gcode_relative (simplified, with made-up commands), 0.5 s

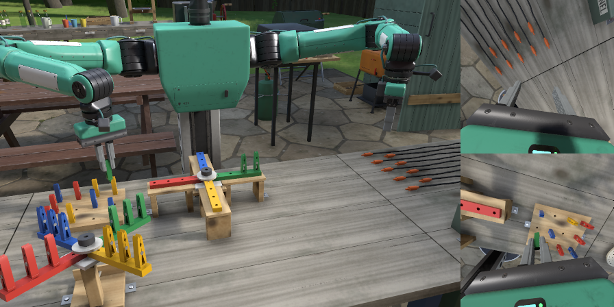R 508 -329 146, -1 -1 -100, 40 -91 0, 11. L 545 459 194, 0 0 -100, 78 -63 0, 68. Base. Camera 1353 -203 566, -87 21 -44, 24 97 -1

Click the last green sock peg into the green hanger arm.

T1 G91 G1 X12.2 Y121.3 Z16.1 A0.3 B-0.2 C27.7 S0.1
T2 G91 G1 X-0.2 Y0.3 Z-0.1
